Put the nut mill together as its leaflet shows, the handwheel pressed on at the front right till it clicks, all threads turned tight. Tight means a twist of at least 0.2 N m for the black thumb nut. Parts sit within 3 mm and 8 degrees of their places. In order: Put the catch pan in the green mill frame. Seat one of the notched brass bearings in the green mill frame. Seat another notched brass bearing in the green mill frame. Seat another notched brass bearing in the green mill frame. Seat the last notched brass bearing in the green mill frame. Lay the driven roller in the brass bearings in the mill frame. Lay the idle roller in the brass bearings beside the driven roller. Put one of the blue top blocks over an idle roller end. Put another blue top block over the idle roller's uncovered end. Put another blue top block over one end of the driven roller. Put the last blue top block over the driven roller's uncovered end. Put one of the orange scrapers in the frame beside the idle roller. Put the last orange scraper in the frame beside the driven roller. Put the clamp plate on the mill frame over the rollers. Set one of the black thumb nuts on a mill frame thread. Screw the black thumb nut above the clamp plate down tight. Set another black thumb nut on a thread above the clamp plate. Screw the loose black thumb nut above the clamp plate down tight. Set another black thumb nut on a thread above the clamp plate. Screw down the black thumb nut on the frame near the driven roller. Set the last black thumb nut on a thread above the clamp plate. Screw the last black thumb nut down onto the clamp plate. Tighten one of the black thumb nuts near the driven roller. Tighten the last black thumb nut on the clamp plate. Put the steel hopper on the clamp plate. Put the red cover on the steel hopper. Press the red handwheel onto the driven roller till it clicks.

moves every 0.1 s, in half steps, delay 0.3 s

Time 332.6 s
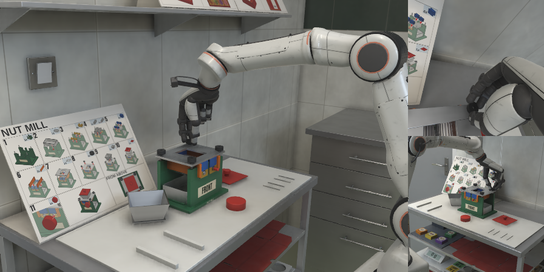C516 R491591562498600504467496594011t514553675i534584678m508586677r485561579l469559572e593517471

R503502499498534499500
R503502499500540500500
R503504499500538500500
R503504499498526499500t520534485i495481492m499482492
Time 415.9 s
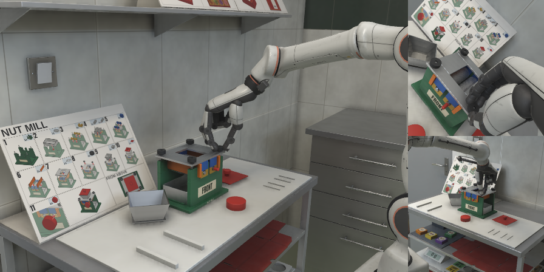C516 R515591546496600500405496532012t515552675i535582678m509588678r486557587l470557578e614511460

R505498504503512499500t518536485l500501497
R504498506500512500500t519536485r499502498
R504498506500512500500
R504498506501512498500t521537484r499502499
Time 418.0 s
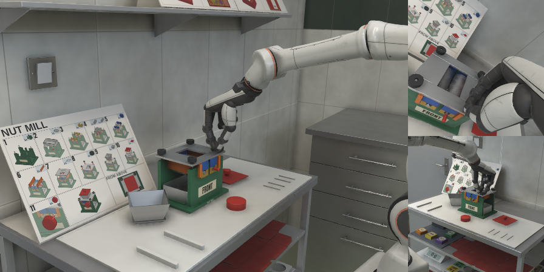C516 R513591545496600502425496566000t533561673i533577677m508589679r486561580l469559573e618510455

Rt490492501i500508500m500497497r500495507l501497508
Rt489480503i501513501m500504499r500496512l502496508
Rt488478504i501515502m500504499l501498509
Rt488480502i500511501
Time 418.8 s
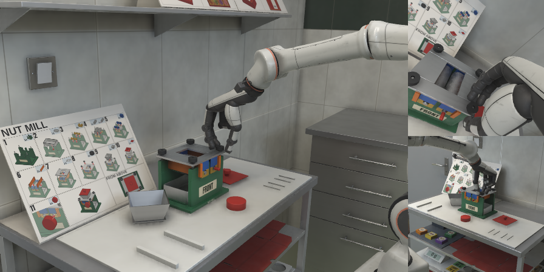C516 R515591547497600502425496567036t519536677i534593678m509593678r486557592l470555584e618510455

hold
hold
R501496498
R503490499500496500500
R502486501500488500500
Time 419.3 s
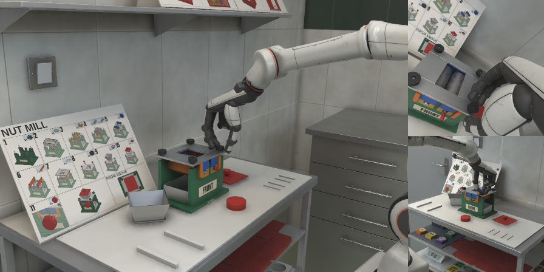C516 R515591547497600502425496566032t521540677i534593678m509593678r486557594l470555584e618510455

R504492501500474500500
R504498501500460500500
R503500503500452500500
R501500503499450502500
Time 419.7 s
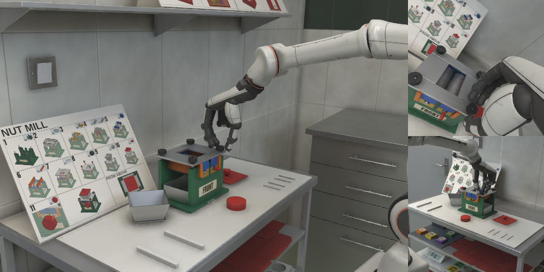C516 R515589546497600502419496559032t521540677i534593678m509593678r486557594l470555584e617510456

R501500503499446502500
R503504503497442501500
R503504503497446501500
R501504503497458501500
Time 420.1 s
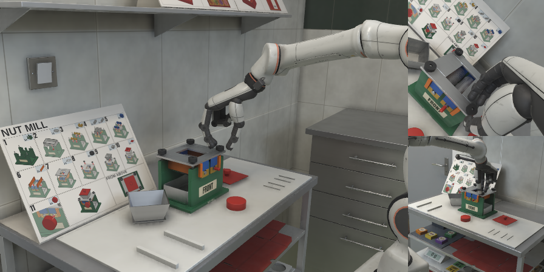C516 R515589547496600502403496524032t521540677i534593678m509593678r486557594l470555584e613511462

R502502501498474499500
hold
hold
R503498499
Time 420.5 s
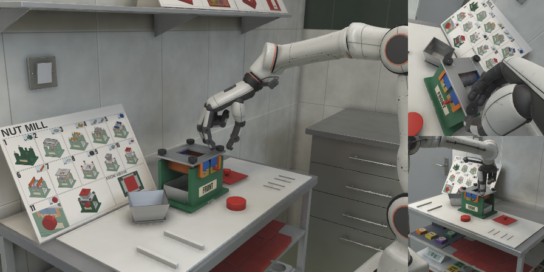C516 R515590547496600500400496493032t521540677i534593678m509593678r486557594l470555584e608513470

hold
R502500501t501505500i500494500m500495500
R503502503
R505502504i500494500m500495500
R504500501t500504500i500494500m500495500
R503500499500508500500t500504500i500499500m500495500
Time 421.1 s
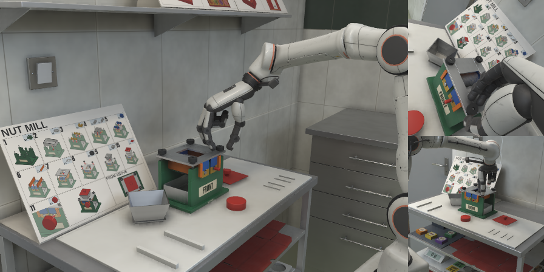C516 R515591547496600500400496493027t521543677i534590678m509591678r486557594l470555584e608513471

R503500499500522500500t500504500m500500499
R503500497500534500500t500504500m500501499
R503498497502538501500t500506498i499493498m500495498r500500499
R503498499502536501500t502519493i498486496m500486496r500501496l500501497
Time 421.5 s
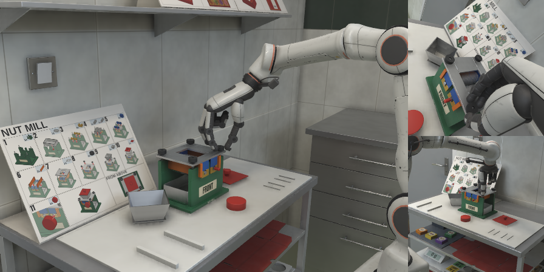C516 R515591548496600499400496497018t522547677i534587679m509587679r486557594l470555584e609513469

R503498499502538501500t505533486i496479493m499480492r500500496l501501496
R503498499502538501500t506536484i496479492m499479490r500500496
R503498499502538501500t508536485i496481493r500500496l501501496
R504498499501538498500t511536485r500500496
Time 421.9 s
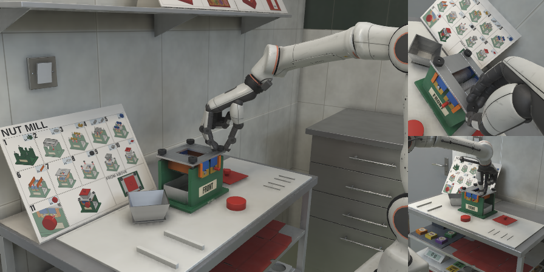C516 R515591547496600500403496524015t519550676i535585678m509586678r486557591l470556583e613511462

R504498499501538498500t513536485r500501496l501501497
R504498501503532499500m497477490r500501496l500501497
R504498501502520501500
R506498502500512500500t516537485r500501496l500501497
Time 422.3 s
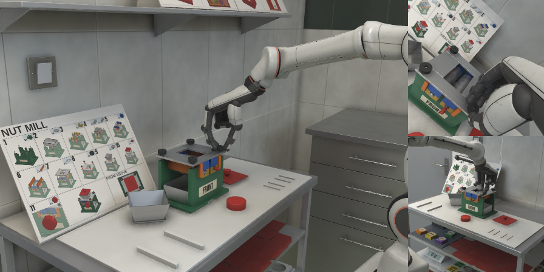C516 R515591547496600501413496550014t515550675i535582678m510588678r486557587l470557578e616511457

R506498502501510498500
R504498501501512498500t517536485m500480491r499501497l500501497
R502498501500512500500i495481492r499502498
R502498501500510500500
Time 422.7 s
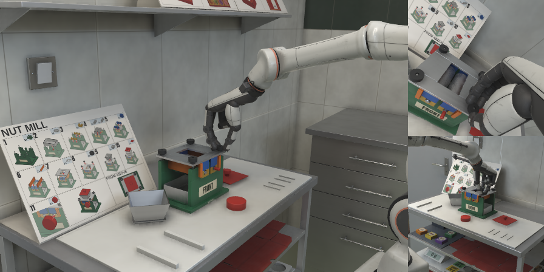C516 R515591547496600502421496561012t515551675i535583678m507584678r486558582l470558575e618510456

R503498499500510500500
R503498499500510500500t517536484r500502499
R503498499501510498500
R502498501501510498500
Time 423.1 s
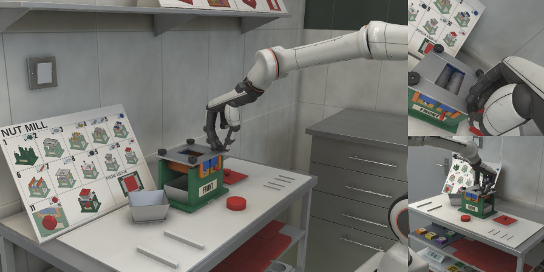C516 R515591547496600502426496567011t516551675i536582678m508584678r486560580l469559572e618510455

R502498501500510500500
R504498501500510500500
R504498501500512500500
R502498501500512500500
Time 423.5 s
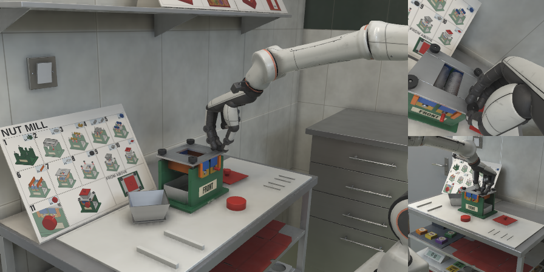C516 R515591547497600503430496572011t520551675i536582678m508585678r486561579l469559572e618510455

R502496501500512500500
hold
R504498501500506500500t514535485i494482493m500479490
hold
